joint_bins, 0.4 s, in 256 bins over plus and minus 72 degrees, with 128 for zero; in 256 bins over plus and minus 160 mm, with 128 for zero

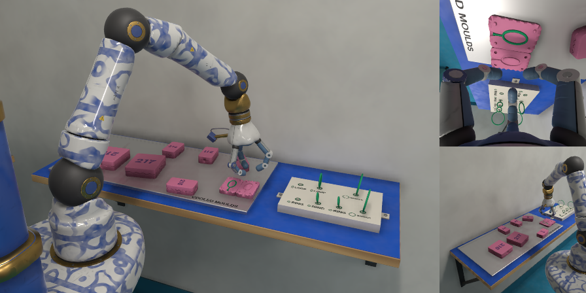R joints 16 23 -15 104 -6 48 -7, 450 -265 62, 0 -20 -98, 94 -33 7, 39, tips 0 -28 133, 24 14 133, -24 14 133. Torso joints 424. Base. Camera -530 -577 584, 85 35 -40, 38 -92 0

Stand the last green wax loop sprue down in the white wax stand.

118 130 116 127 140 131 185 65 128 129 127 127 127 128 128 127 129 128 128 128 128
